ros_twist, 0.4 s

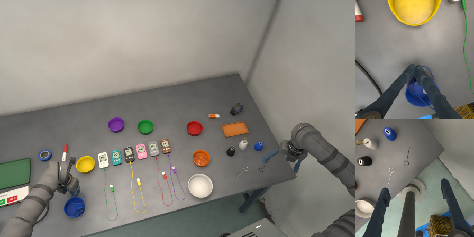R 435 -385 193, 0 0 -100, -42 -91 0, 124. L 444 554 30, 0 0 -100, -40 -92 0, 0. Camera 19 162 1227, 56 -9 -83, -10 -99 4

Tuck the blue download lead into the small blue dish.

right_twist: {linear: {x: 0.000, y: 0.000, z: 0.000}, angular: {x: 0.00, y: 0.00, z: 0.00}}
right_gripper: {position: 0.124}
left_twist: {linear: {x: -0.079, y: -0.023, z: 0.081}, angular: {x: 0.00, y: 0.00, z: 0.00}}
left_gripper: {position: 0.000}
